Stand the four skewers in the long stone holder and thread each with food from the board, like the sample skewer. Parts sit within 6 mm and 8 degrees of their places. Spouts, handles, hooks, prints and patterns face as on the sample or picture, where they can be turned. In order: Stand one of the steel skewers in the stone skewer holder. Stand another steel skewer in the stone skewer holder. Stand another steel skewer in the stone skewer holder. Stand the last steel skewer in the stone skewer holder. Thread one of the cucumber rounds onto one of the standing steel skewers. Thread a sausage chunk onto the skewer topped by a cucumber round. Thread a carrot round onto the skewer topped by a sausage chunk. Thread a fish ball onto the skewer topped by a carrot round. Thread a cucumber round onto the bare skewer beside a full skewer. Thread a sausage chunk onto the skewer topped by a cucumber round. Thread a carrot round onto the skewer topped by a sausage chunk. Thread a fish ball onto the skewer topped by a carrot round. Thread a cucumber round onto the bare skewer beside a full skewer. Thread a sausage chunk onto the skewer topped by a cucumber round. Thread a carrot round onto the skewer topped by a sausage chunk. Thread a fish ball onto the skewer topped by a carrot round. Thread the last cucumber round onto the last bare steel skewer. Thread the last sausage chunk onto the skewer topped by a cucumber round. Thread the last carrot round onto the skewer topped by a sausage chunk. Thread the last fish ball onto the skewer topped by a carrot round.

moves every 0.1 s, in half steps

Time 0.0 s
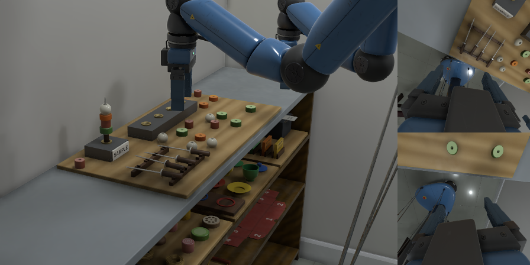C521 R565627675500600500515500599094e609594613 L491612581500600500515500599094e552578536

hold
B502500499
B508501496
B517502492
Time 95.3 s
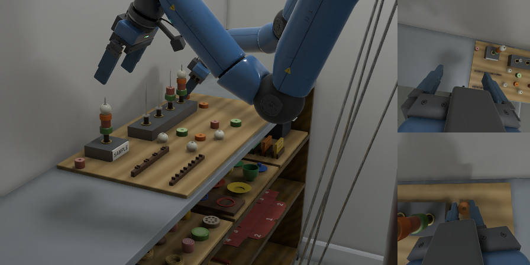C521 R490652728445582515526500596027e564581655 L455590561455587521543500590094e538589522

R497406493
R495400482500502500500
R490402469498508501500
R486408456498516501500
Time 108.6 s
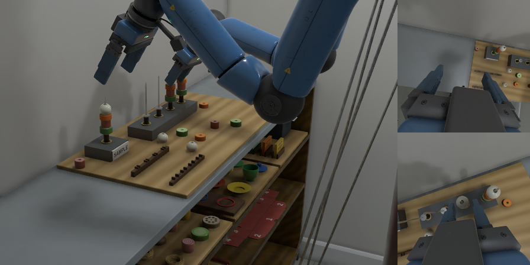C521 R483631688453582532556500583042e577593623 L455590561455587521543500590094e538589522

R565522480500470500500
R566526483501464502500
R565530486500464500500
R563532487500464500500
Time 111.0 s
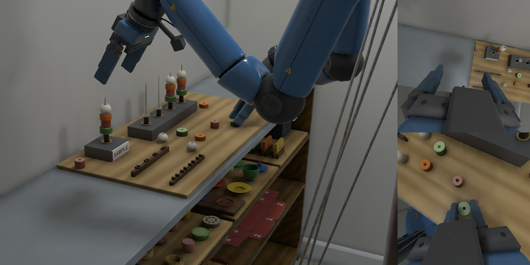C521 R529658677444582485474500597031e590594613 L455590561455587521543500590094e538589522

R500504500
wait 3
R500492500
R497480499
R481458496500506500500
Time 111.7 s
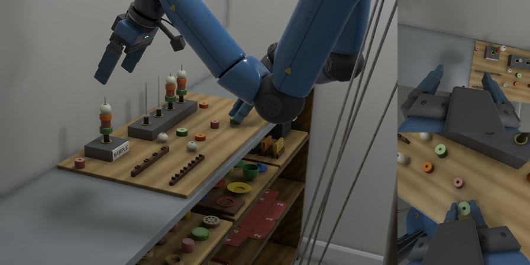C521 R528655677445582486475500597031e590594613 L455590561455587521543500590094e538589522

R466442494500512500500
R446436488500518500500
R432438485501524502500
R427440487501526502500
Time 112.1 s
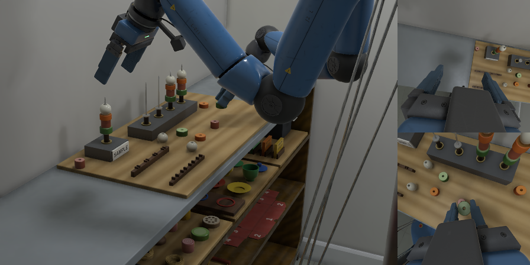C521 R516641675443582495491499600031e592594610 L455590561455587521543500591094e538589522

R424442486501526502500
R422444487500526500500
R422444487498528501500
R424442486499528503500
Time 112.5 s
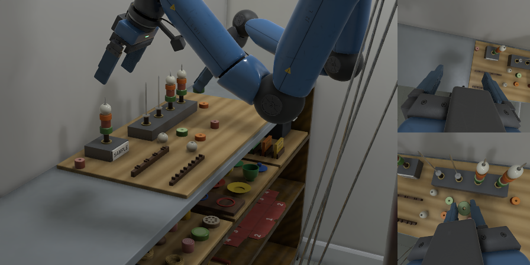C521 R498629672444582507512500599031e590594614 L455590561455587521543500591094e538589522

R424444486501526502500
R424446491500528500500
R421452496498528501500
R424466503499526503500
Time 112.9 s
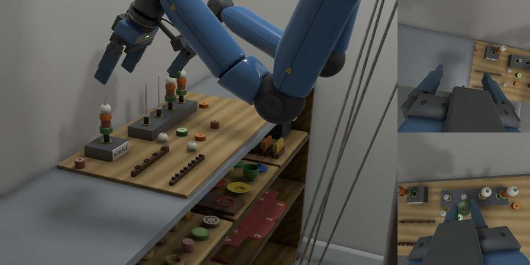C521 R481618670446582519532500595031e580593620 L455590561455587521543500591094e538589522

R432480513501522502500
R450492515500516500500
R470498511500510500500
R489500506
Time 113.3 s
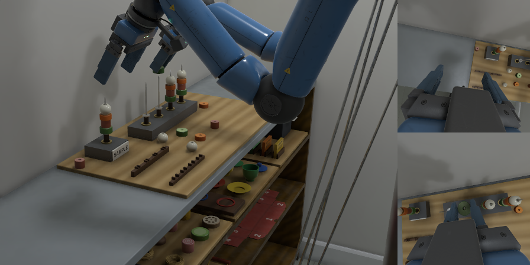C521 R471616673448582525543499590031e570591624 L455590561455587521543500590094e538589522

hold
hold
hold
R501508502
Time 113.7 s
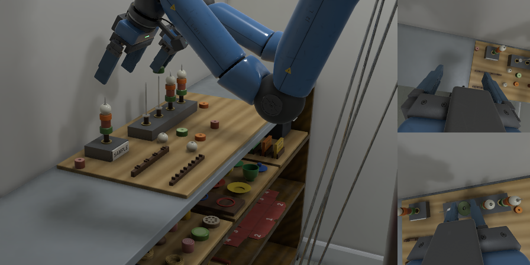C521 R471616673448582525542499591031e570591624 L455590561455587521543500590094e538589522

R499518503
R498522501
R502522499
R502524499
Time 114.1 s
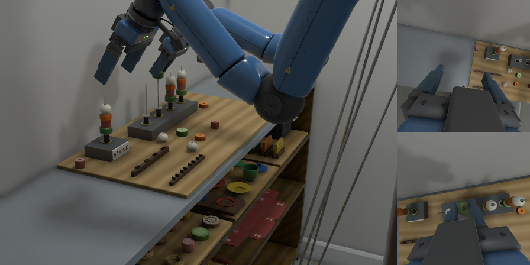C521 R471620673447581525542499591031e571592624 L455590561455587521543500590094e538589522

R504534499
R502540499
R500544500
R501544502
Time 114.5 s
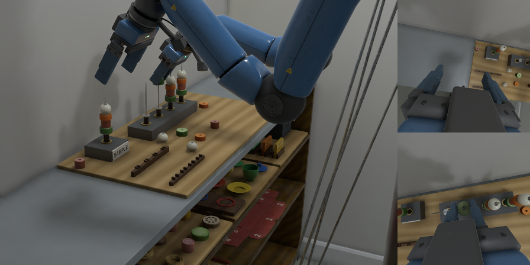C521 R471627673447581525542499591031e572592623 L455590561454587521543500590094e538589522

R501542502
R502540499
R502540499
R502542499
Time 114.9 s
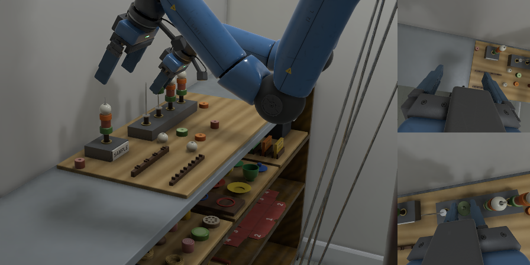C521 R471634673447581525542499591031e573592623 L455590561455587521543500590094e538589522

R502542499
R502542499
R502542499
R502538499
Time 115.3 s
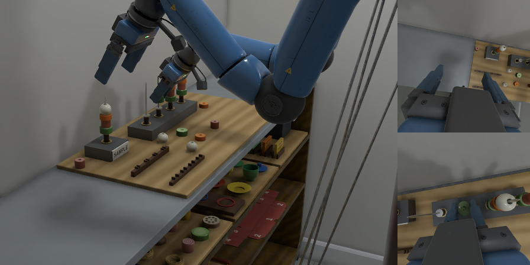C521 R471640673447581525542499591031e573592623 L455590561455587521543500590094e538589522

R502532499
R503522501
hold
R502512499
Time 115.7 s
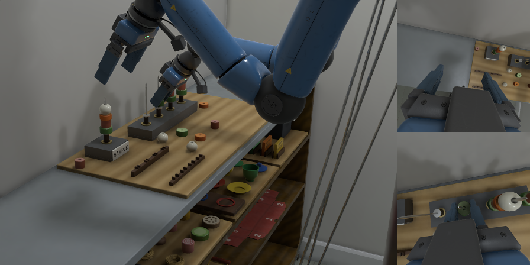C521 R471642673447581525542499591031e573592623 L455590561455587521543500590094e538589522

hold
R502510499497500497515
R502504499
R501500502499500498500
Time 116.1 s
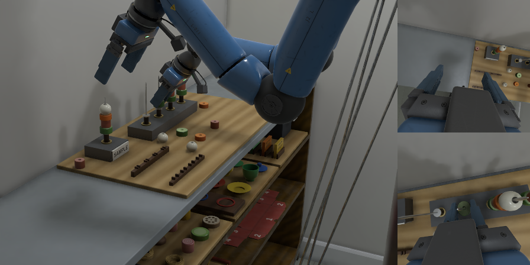C521 R471643673448582524542500591036e573592623 L455590561455587521543500590094e538589522

hold
hold
hold
hold
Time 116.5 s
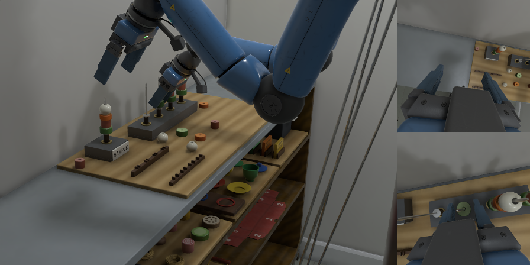C521 R471643673448582524542500591046e573592623 L455590561455587521543500590094e538589522

hold
hold
R511498494
R525496488500500500488
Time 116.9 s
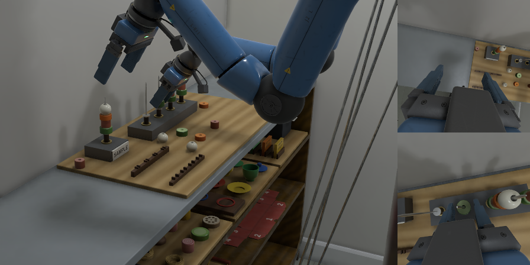C521 R473643672448582524542500591046e574592622 L455590561455587521543500590094e538589522

R552496485499492498500
R573494485499482496500
R585498487500472496500
R589506492500468494500
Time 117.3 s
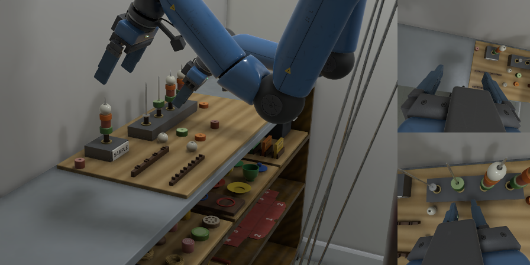C521 R487642670447583518530499595034e585594617 L455590561455587521543500590094e538589522

R587514499497466493500
R582522503497464493500
R576532509499466492500
R567536513499470492500
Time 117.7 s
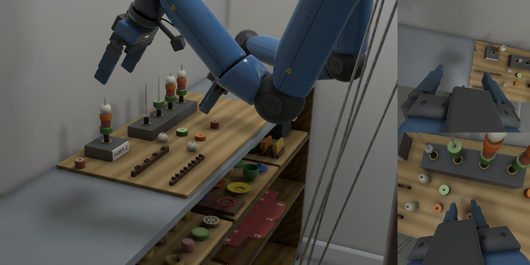C521 R507648671450586501501500600034e592594612 L455590561455587521543500590094e538589522

R549530511500478494500
R529520508501486497500
R512510504501492497500
hold
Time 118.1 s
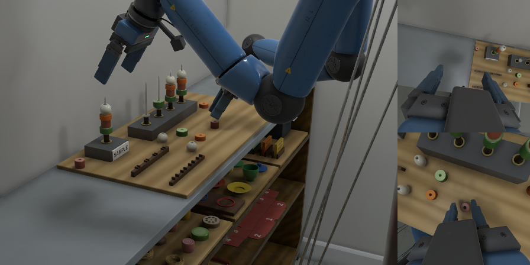C521 R513651672452588496491500600034e591594612 L455590561455587521543500590094e538589522

R500500500
hold
hold
R500506500
R500514500
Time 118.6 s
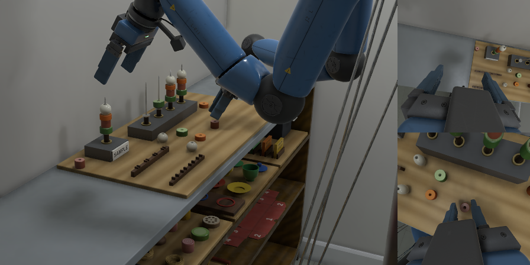C521 R513652672452588496492500600034e591594612 L455590561455587521543500590094e538589522

R500524500
R500528500500500500486
R500524500
R502518499
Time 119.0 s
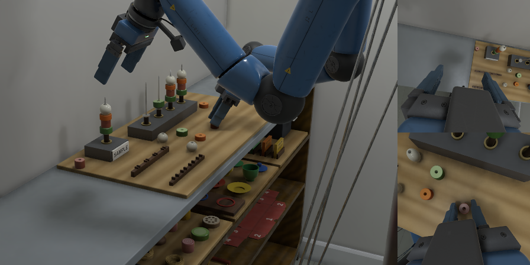C521 R513658672452588496491500600034e591594613 L455590561455587521543500590094e538589522

R502510499
hold
R500500500
hold
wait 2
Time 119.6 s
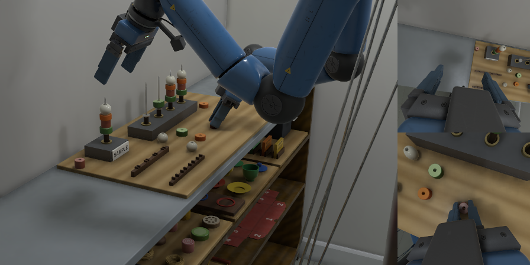C521 R513659672452588496492500600021e591594613 L455590561455587521543500590094e538589522

R500488500
R498476501
R489458498500504500500
R475440497498510501500
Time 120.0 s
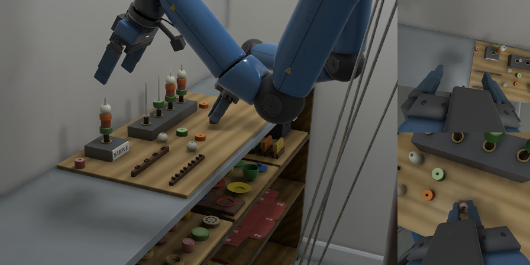C521 R512655672452588496492500600021e591594613 L455590561455587521543500590094e538589522

R458432497498516501500
R445428495500520500500
R440428493500524500500
R438430494500524500500
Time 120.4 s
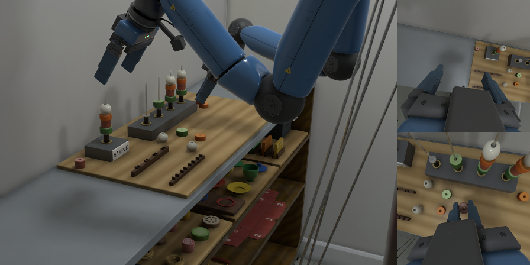C521 R501638671452588504508500600021e588594616 L455590561455587521543500591094e538589522

R438432494500524500500
R438432494500524500500
R432434496499524503500
R430440501499524503500
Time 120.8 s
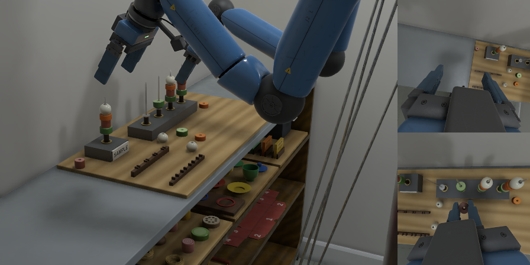C521 R486623670453588513527500596021e579593621 L455590561455587521543500591094e538589522

R433458510500524500500
R438474517500522500500
R454488515500514500500
R472498511500508500500
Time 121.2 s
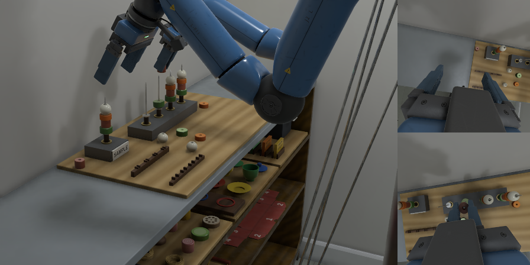C521 R473616672456588520541500591021e566590626 L455590561455587521543500591094e538589522

R489500506
R499500503
hold
hold
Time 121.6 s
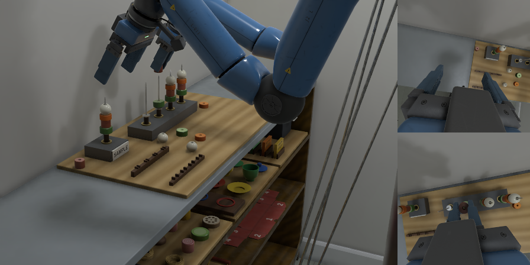C521 R471617673456588520543500590021e565590627 L455590561455587521543500590094e538589522

R500508500
R500516500
R502518499
R502520499
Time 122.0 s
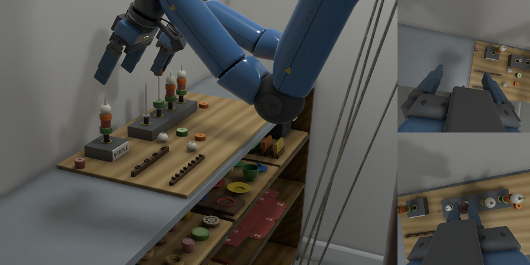C521 R471619673456588520543500590021e566590627 L455590561455587521543500590094e538589522

R502530499
R499542498
R501556497
R502562499
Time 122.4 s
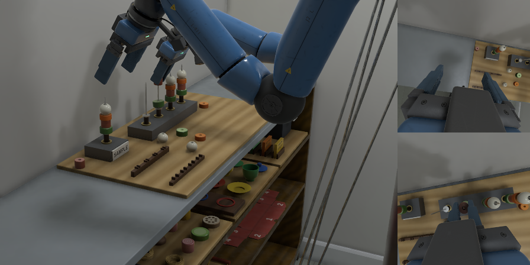C521 R471628673456587521543500590021e567591626 L455590561455587521543500590094e538589522

R501562502
R500556500
R502542499
R502526499
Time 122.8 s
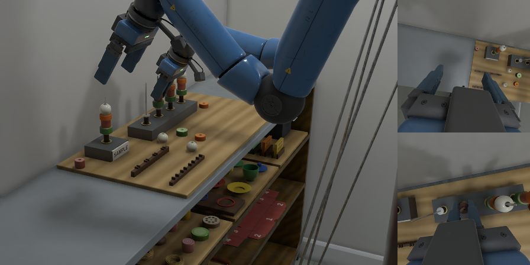C521 R471639673456588521543500590022e568591625 L455590561455587521543500590094e538589522

R500514500
R502512499
hold
hold
R500504500499500498516
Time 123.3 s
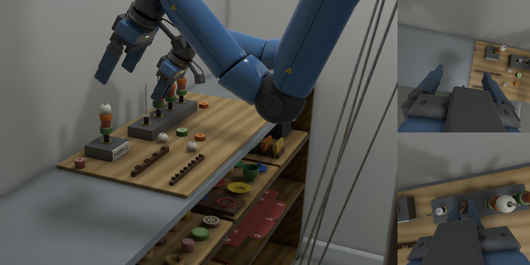C521 R471640673456587521543500590021e569591625 L455590561455587521543500590094e538589522

R500500500
hold
hold
hold
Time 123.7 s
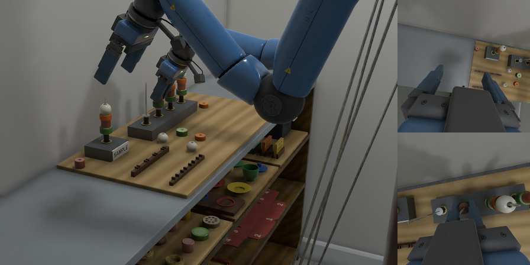C521 R471640673456588521543500590033e568591625 L455590561455587521543500590094e538589522

hold
hold
hold
R513498495
R528494489
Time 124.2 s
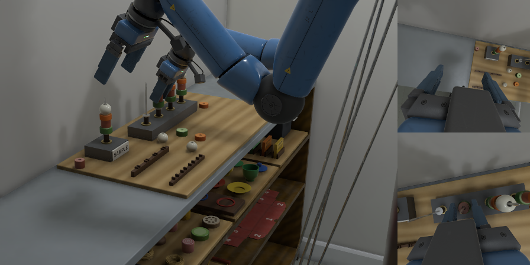C521 R472640673457588520543500590037e569591625 L455590561455587521543500590094e538589522

R550492485
R570492493500500500503
R573500524501500502500
R565506559502500506500
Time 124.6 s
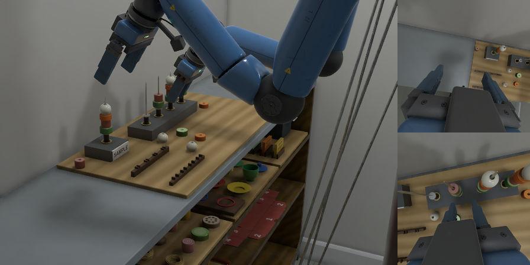C521 R486638673456587521543500590037e580593620 L455590561455587521543500590094e538589522

R551512583502500506500
R540518594501500504500
R535518598503500503500
R534516596504500505500
